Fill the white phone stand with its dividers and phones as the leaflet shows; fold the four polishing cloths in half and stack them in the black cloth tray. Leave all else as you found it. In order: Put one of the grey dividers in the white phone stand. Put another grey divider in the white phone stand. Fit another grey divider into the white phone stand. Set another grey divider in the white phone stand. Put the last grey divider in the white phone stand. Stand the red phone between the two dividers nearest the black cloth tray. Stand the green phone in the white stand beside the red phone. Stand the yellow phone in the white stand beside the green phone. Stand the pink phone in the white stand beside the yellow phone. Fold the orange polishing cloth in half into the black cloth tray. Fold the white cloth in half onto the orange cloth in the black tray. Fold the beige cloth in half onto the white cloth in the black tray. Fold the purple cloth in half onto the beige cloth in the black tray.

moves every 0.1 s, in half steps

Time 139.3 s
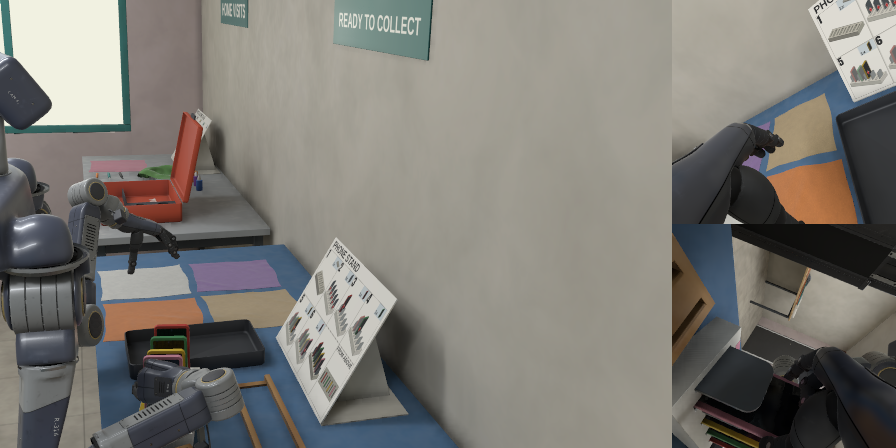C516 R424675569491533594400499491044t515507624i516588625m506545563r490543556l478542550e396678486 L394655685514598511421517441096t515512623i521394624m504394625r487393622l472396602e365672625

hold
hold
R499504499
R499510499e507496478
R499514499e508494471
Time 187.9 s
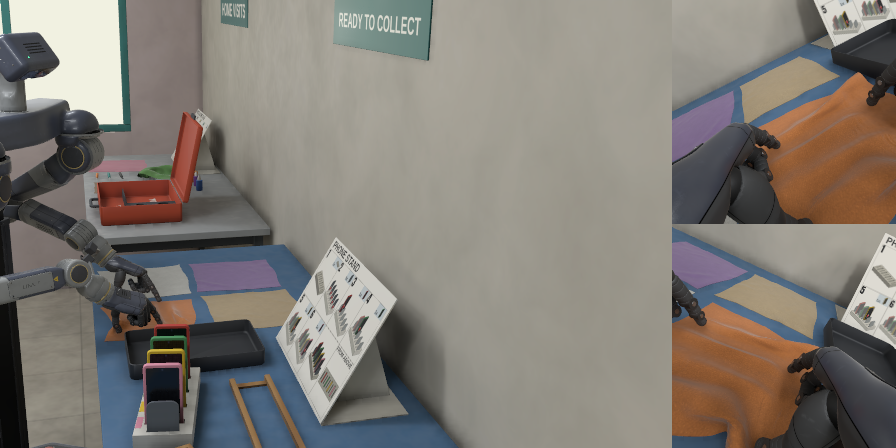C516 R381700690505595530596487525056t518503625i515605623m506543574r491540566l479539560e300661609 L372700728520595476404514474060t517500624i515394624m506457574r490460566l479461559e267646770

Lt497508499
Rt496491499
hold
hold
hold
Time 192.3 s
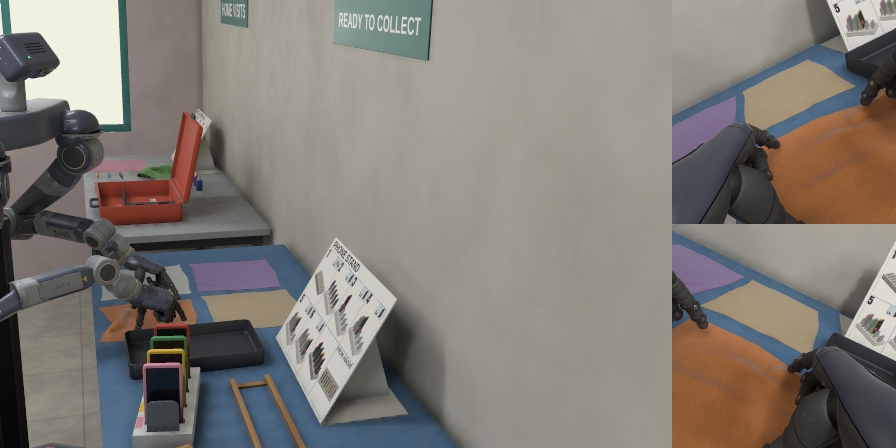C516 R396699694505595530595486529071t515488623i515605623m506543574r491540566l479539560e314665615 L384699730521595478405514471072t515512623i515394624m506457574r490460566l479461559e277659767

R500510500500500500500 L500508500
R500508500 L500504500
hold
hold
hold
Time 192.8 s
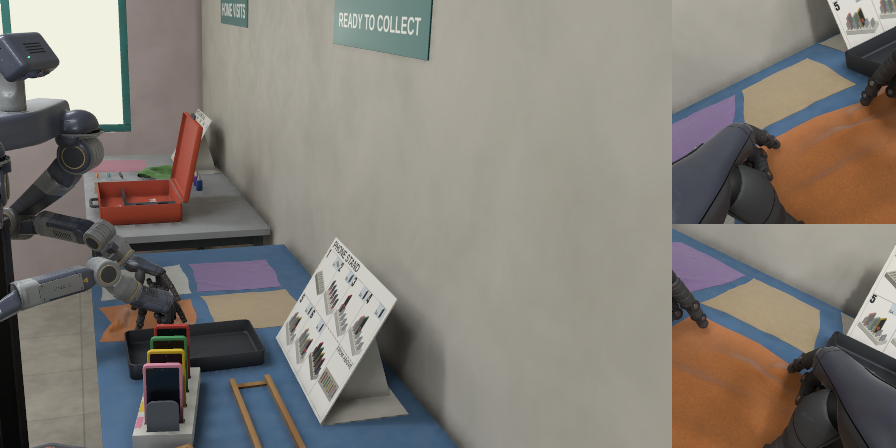C516 R396700694504595530595487529072t515487623i515605623m506543574r491540566l479539560e314665615 L384700730521595477405514471072t515513623i515394624m506457574r490460566l479461559e277659767

R503506503 L504504502
R507506505 L508502503t501499500
R511504503 L511502503
R513504505t501503501 L513502505
R515504505t501505502 L514502506t500497501
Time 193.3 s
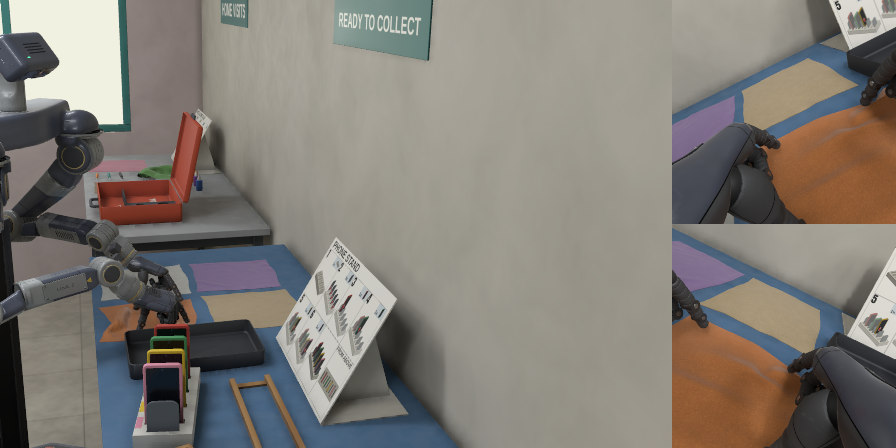C516 R398700695504595530595487530076t515483621i515605623m506543574r491540566l479539560e316665616 L387700731521595477405514471074t516514622i515394624m506457574r490460566l479461559e279660767

R515502505t500507502 L514500503
R515502505t500509503 L514502503t499496501
R514502506t499509502 L514502506t499496501
R514504503t499508502 L514500506t499495501
R514504503t499508502 L513500505
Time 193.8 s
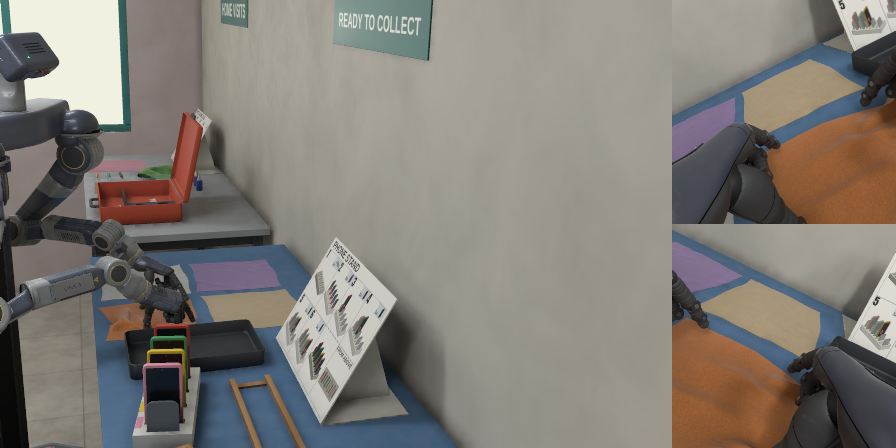C516 R401700696504595530595487529072t517487622i515605623m506543574r491540566l479539560e320666617 L390700732521595477405514471072t515513622i515394624m506457574r490460566l479461559e282663766

R514504503t498507502 L513502505
R513504505 L511502503t499501499
Rt497508502 L507500502t499504498
hold
Rt497509503 Lt499503499
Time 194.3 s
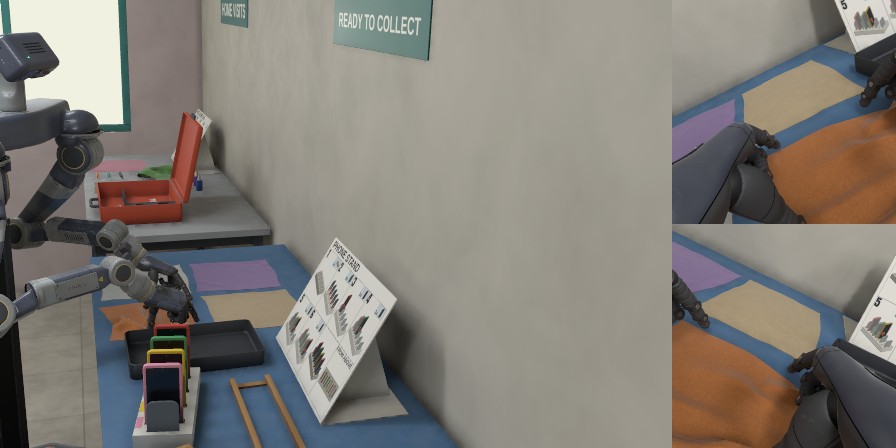C516 R403700697503595530595487529073t516486622i515605623m506543574r491540566l479539560e322666618 L392700733521595478405514471074t515514621i515394624m506457574r490460566l479461559e284665766

Lt500500502
Rt497510503 Lt500498502
R504504499 Lt501497502
Lt501496502
hold
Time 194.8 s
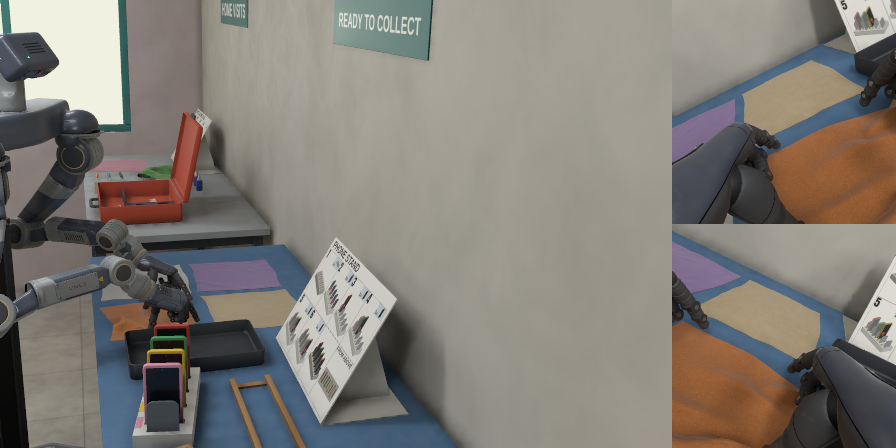C516 R403700697503595530595487529072t516487623i515605623m506543574r491540566l479539560e322665618 L392700733521595477405514471074t515514622i515394624m506457574r490460566l479461559e284665766

R501504499t497510503 Lt501496501
hold
Lt500496501
Lt500496501
L500498500
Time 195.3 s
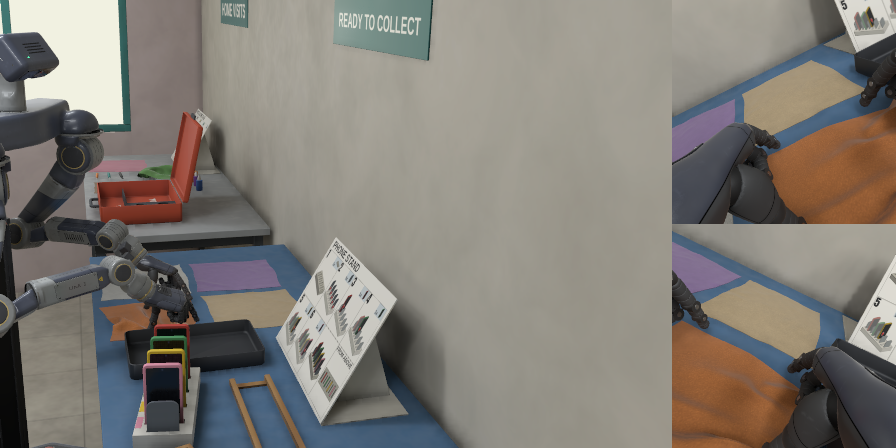C516 R403700697503595530595487529071t516488623i515605623m506543574r491540566l479539560e322666618 L392700733521595477405514471072t516512622i515394624m506457574r490460566l479461559e284665766

Rt496510502 L499492501
L493490498t500499500
L485492495t499502500
L479496492
Rt496508502 L476500492
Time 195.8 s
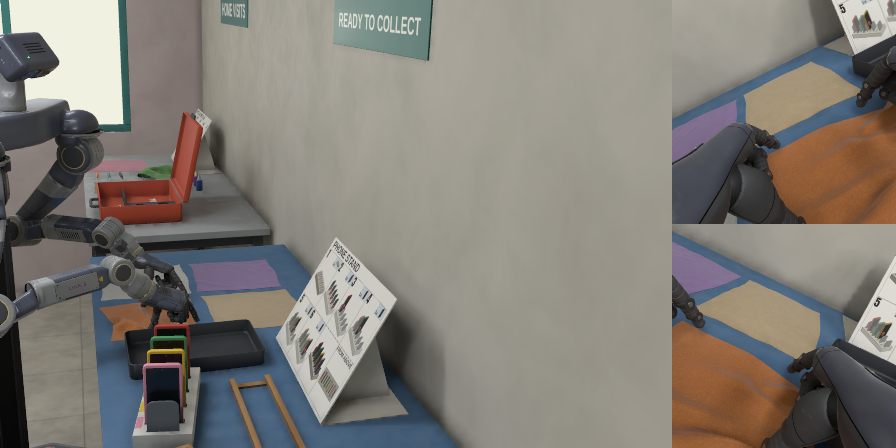C516 R403700697503595530595487529070t515489623i515605623m506543574r491540566l479539560e322666618 L389698732521595478405514471070t515511623i515394624m506457574r490460566l479461559e281663767

L478502493
L478502493t500501500
Rt495505501 L483506494
Rt494504500 L492512497
Rt493503499 L496514498
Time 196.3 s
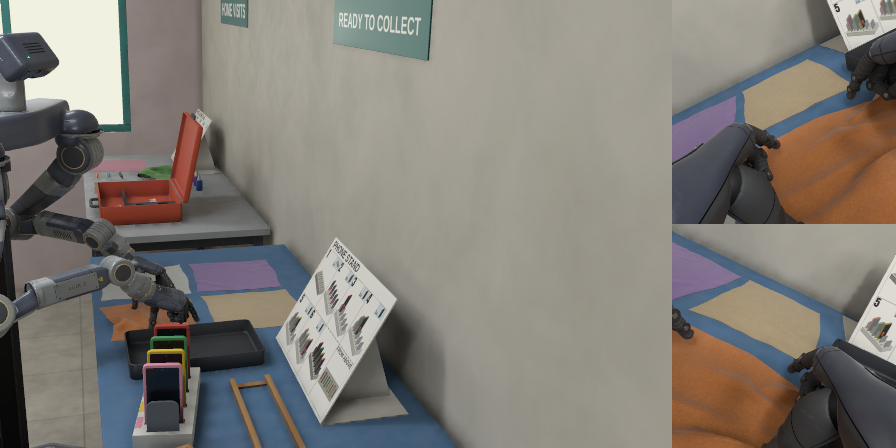C516 R403700697504595530595487529070t515489622i515605623m506543574r491540566l479539560e322666618 L384700730521595478405514471072t515512623i515394624m506457574r490460566l479461559e277659767

L499510501
hold
Rt499502500 L500508500
Rt500502501
Rt500502501
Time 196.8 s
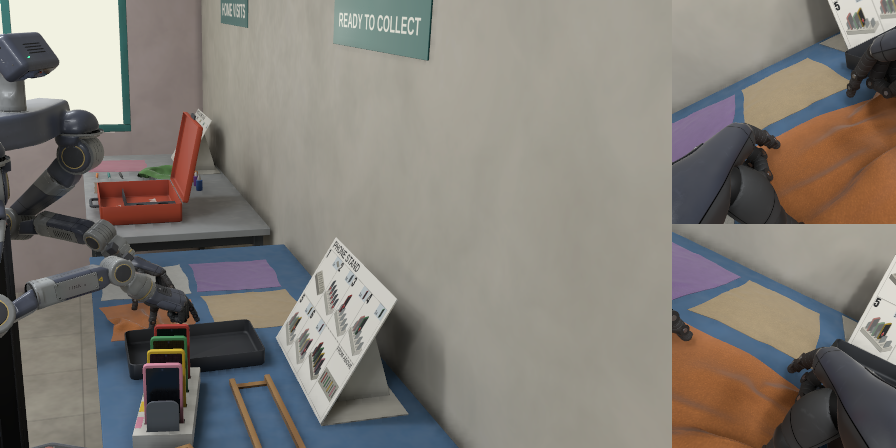C516 R403700697504595530595487529071t514488622i515605623m506543574r491540566l479539560e322666618 L384700731520595477405513471072t516512623i515394624m506457574r490460566l479461559e277659767

Rt500502501
Rt499502501
L503508500
Rt498502500 L507508502
Rt496503500 L511508503
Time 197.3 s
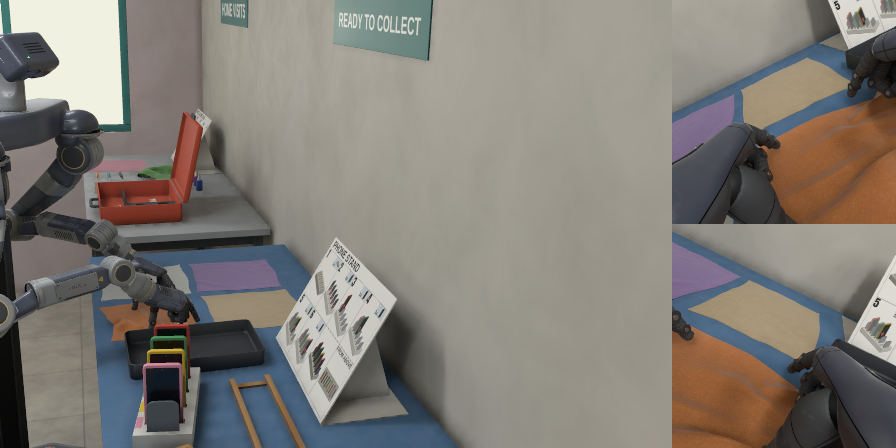C516 R403700697504595530595487529071t514488622i515605623m506543574r491540566l479539560e322666618 L385700731520595477405513471075t515515622i515394624m506457574r490460566l479461559e278660767

L514506506
Rt498502501 L515506505
L517506506t498493502
L517504506t498491503
Rt497502500 L517504506t498488504
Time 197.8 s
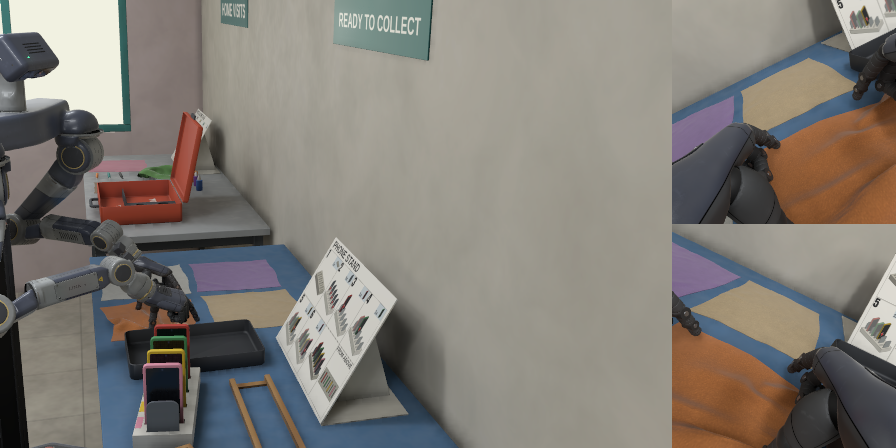C516 R403700697504595530595487529071t514488622i515605623m506543574r491540566l479539560e322666618 L389701732520595477405513471077t515518621i515394624m506457574r490460566l479461559e281662767

L517504506t498489503
L517504506t499488504
L515504505t498487504
L514506506
Lt498487503
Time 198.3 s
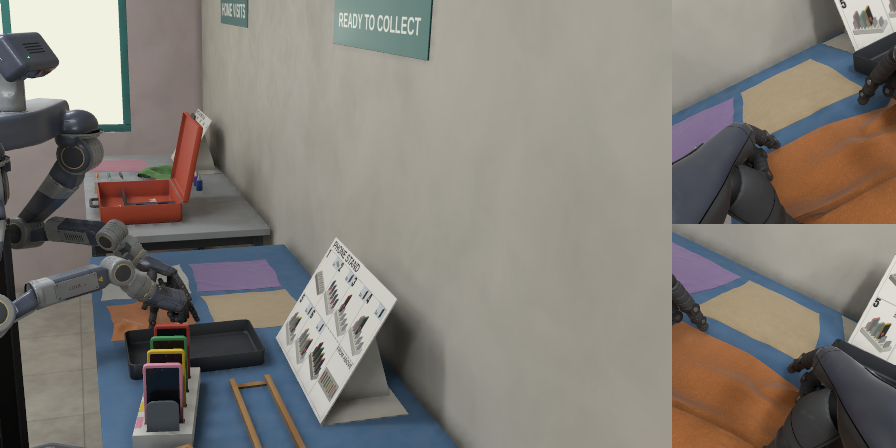C516 R403700697504595530595487529071t514488622i515605623m506543574r491540566l479539560e322666618 L392701733520595477405513471075t516516622i515394624m506457574r490460566l479461559e284665766

Lt498486504
hold
Lt498486503
hold
L506506503t497486503
Rt497501500
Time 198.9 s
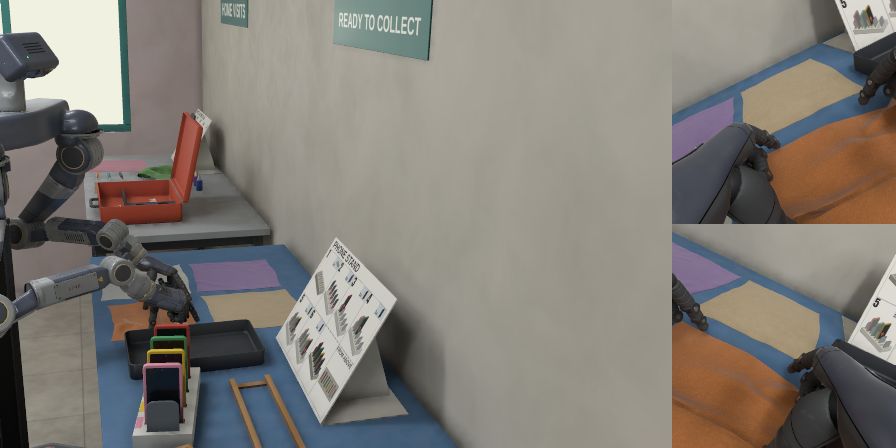C516 R403700697504595530595487529070t514488622i515605623m506543574r491540566l479539560e322666618 L392701733520595477405512471073t516513622i515394624m506457574r490460566l479461559e284665766

Lt497488503
Lt497489502
Lt496491502
Lt496492501
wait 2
Lt496493501
Lt496494501
hold
Lt496495500
Rt497501500
hold
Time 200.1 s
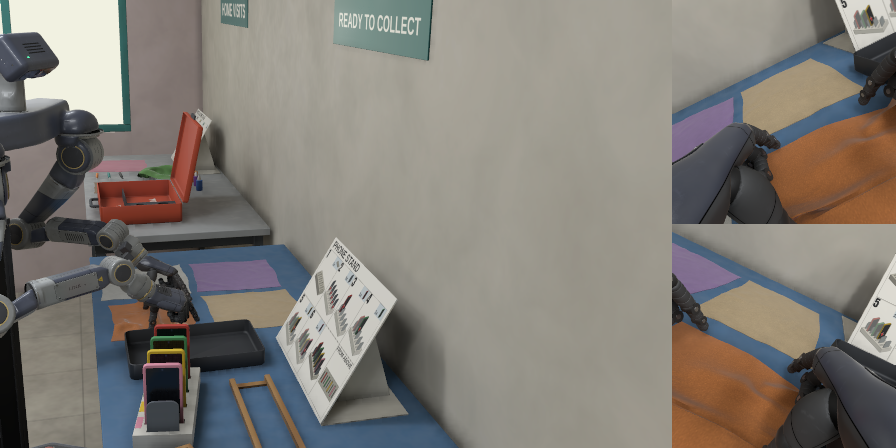C516 R403700697504595530595487529071t514488622i515605623m506543574r491540566l479539560e322666618 L392701733520595477405512471073t515513622i515394624m506457574r490460566l479461559e284665766

Rt497500500
Lt495494501
Lt493493501
Lt495493501
hold
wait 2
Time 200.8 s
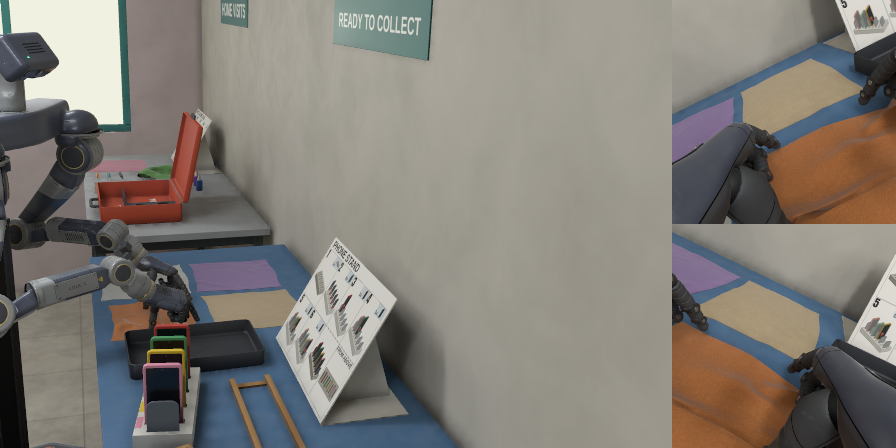C516 R403700697504595530595487529071t514488622i515605623m506543574r491540566l479539560e322666618 L392700733519595477405512471073t515513622i515394624m506457574r490460566l479461559e284665766

hold
hold
Lt496493501
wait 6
Rt497500499
hold
Rt497501499
hold
Rt498501500
R501502499t500501500 L504502504
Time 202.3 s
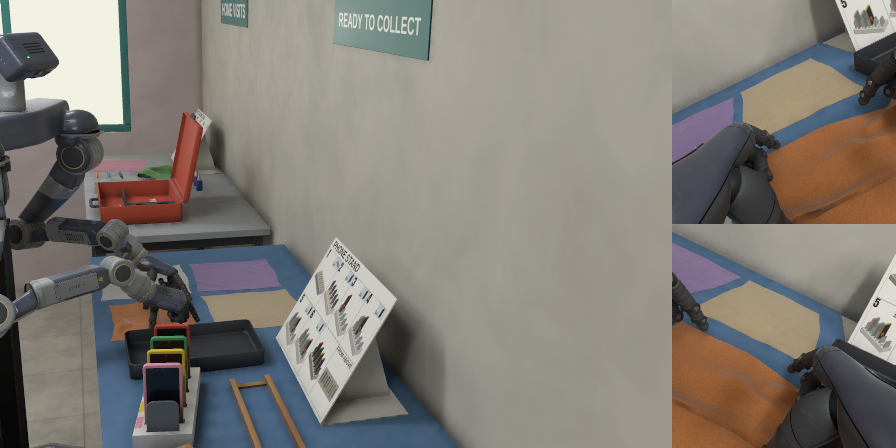C516 R403700697504595530595487529071t514488622i515605623m506543574r491540566l479539560e322666618 L392700733519595477405512471073t515513622i515394624m506457574r490460566l479461559e284665766

R501498499t499501500 L504498504
R501496499 L504494502t497495501
R500494500i500499501 L501492501t499496502i500502501
R497494500t501508503i500484502 L497494500t502484503i500515502
R496496498500500500500t502510503i500482502 L494498500500500500500t503484502i500517502
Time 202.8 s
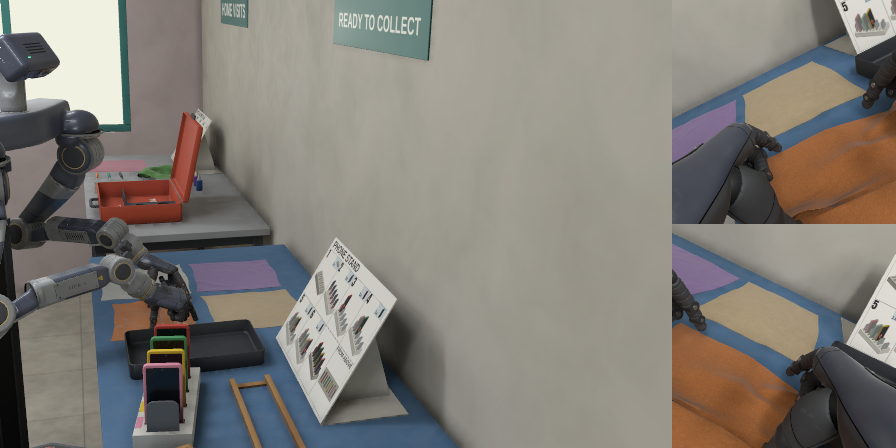C516 R404699697504595530595486529066t513491622i515601625m506543574r491540566l479539560e322666618 L393699733521595478405514471061t512504624i515399625m506457574r490460566l479461559e284665766

R493500498500500503500 L493500498499500501500t502489500i500513500
R493502498t501508501i500490500 L493500498t501494499i500510500
R493500498499500501500t500507500i500489500 L492500497500500503500t501492499i500511500
R494500500499500501500t500507500i500489500 L492500497500500503500t500489500i500512500
R494500500500500503500t500508499i500489499 L492500500500500503500t500489500i500511500
